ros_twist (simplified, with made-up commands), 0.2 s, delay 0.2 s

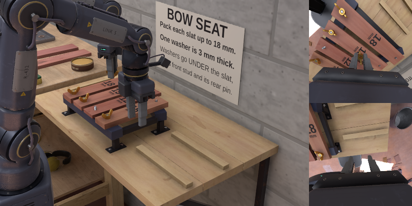R 385 -253 172, 0 0 -100, 0 -100 0, 45. L 498 86 158, 1 0 -100, 81 58 1, 16. Base. Camera -152 -1135 735, 50 74 -45, 83 -56 -1

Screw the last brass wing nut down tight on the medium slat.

right_twist: {linear: {x: 0.000, y: 0.000, z: 0.000}, angular: {x: 0.00, y: 0.00, z: 0.00}}
right_gripper: {position: 0.045}
left_twist: {linear: {x: -0.179, y: -0.132, z: -0.003}, angular: {x: 0.01, y: 0.03, z: 0.38}}
left_gripper: {position: 0.000}
cmd_vel: {linear: {x: 0.000, y: 0.000}, angular: {z: 0.00}}
